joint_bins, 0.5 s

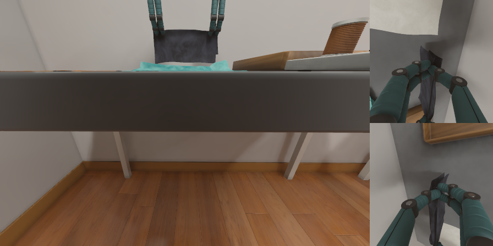R joints 145 43 -83 51 -90 87 40, 740 -105 143, 41 -1 -91, -91 1 -41, 0, tips 0 9 140, 12 20 145, -12 21 145. L joints 145 44 -83 54 -88 86 41, 733 94 144, 41 -2 -91, 91 -1 41, 0, tips 0 3 145, 12 -9 147, -12 -8 147. Torso joints 240. Base. Head 0 23. Camera 176 0 1, 92 0 -39, 0 -100 0

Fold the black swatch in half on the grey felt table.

128 128 128 128 127 126 127 0 128 128 128 128 128 128 128 128 128 129 128 128 128 127 127 128 1 128 128 128 128 128 128 128 128 128 128 128 128 128 128 128
